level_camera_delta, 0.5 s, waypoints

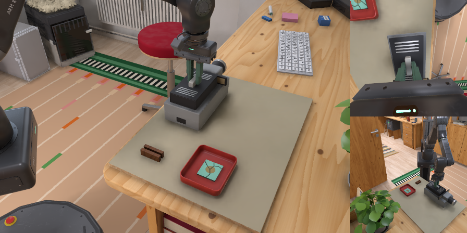R 49 506 795, 0 100 -1, -87 1 50, 15. Base. Camera 642, -1 63 77, 100 2 0

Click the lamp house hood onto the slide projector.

R500510500500500500485 B500500500
